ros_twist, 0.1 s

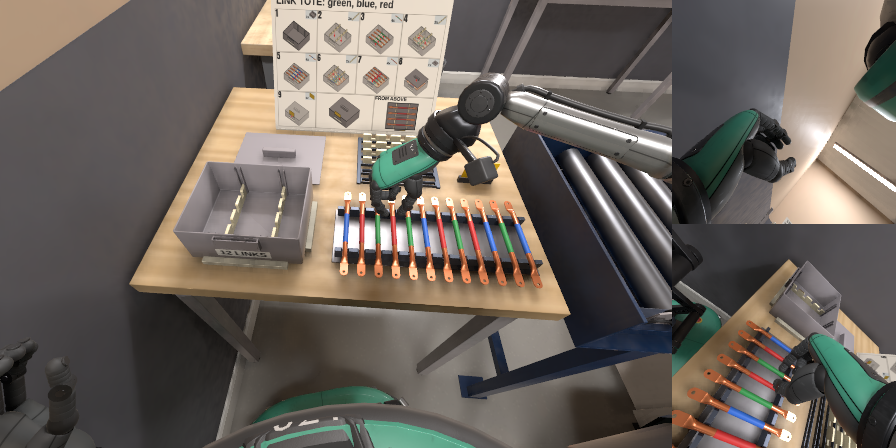R 415 -174 83, -3 -14 -99, 23 96 -14, 4, tips 15 33 124, 16 61 125, 7 43 74, -10 40 66, -22 39 59. L 205 244 193, 65 -45 61, -16 -87 -46, 21, tips 15 -29 124, 21 -64 126, 4 -65 125, -12 -65 122, -28 -67 110. Base. Head -10 49. Camera 114 -13 481, 58 -11 -81, -17 -99 1

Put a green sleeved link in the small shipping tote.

right_twist: {linear: {x: -0.020, y: -0.084, z: -0.069}, angular: {x: -0.04, y: 0.03, z: -0.01}}
right_gripper: {position: 0.004}
right_thumb: {thumb_x: 0.000, thumb_y: 0.000, thumb_z: 0.000}
right_index: {index_x: 0.000, index_y: 0.000, index_z: 0.000}
right_middle: {middle_x: 0.000, middle_y: 0.000, middle_z: 0.000}
right_ring: {ring_x: 0.000, ring_y: 0.000, ring_z: 0.000}
right_little: {little_x: 0.000, little_y: 0.000, little_z: 0.000}
left_twist: {linear: {x: 0.000, y: 0.000, z: 0.000}, angular: {x: 0.00, y: 0.00, z: 0.00}}
left_gripper: {position: 0.021}
left_thumb: {thumb_x: 0.000, thumb_y: 0.000, thumb_z: 0.000}
left_index: {index_x: 0.000, index_y: 0.000, index_z: 0.000}
left_middle: {middle_x: 0.000, middle_y: 0.000, middle_z: 0.000}
left_ring: {ring_x: 0.000, ring_y: 0.000, ring_z: 0.000}
left_little: {little_x: 0.000, little_y: 0.000, little_z: 0.000}
cmd_vel: {linear: {x: 0.000, y: 0.000}, angular: {z: 0.00}}
head: {pan: 0.00, tilt: 0.00}
